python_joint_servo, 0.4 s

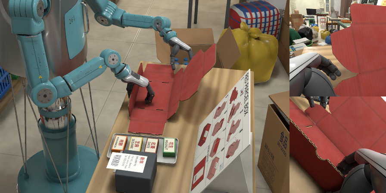R joints 8 11 -38 115 -10 -76 32, 401 -74 17, 2 0 -100, 99 15 2, 41, tips 15 18 124, 22 73 125, 4 76 125. L joints 21 24 -19 90 51 -47 29, 538 148 52, 4 -68 -73, -100 -8 2, 52, tips 15 -15 124, 21 -81 126, 4 -83 125. Torso joints 327. Base. Camera 711 -1530 1020, -16 82 -55, 98 19 0
right.servo_j([0.136, 0.199, -0.662, 2.002, -0.168, -1.326, 0.560])
right.gripper.move(0.041)
right.move_thumb(0.015, 0.018, 0.124)
right.move_index(0.022, 0.073, 0.125)
right.move_middle(0.004, 0.076, 0.125)
left.servo_j([0.365, 0.426, -0.340, 1.567, 0.885, -0.813, 0.512])
left.gripper.move(0.052)
left.move_thumb(0.015, -0.015, 0.124)
left.move_index(0.021, -0.081, 0.126)
left.move_middle(0.004, -0.083, 0.125)
torso.move(0.327)
base.move(0.000, 0.000, 0.000)

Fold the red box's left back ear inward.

right.servo_j([0.138, 0.199, -0.659, 1.983, -0.158, -1.328, 0.559])
right.gripper.move(0.038)
right.move_thumb(0.015, 0.022, 0.124)
right.move_index(0.021, 0.075, 0.126)
right.move_middle(0.004, 0.077, 0.127)
left.servo_j([0.166, 0.472, -0.327, 1.797, 0.758, -0.808, 0.577])
left.move_thumb(0.015, -0.013, 0.124)
left.move_index(0.021, -0.080, 0.126)
left.move_middle(0.004, -0.080, 0.125)
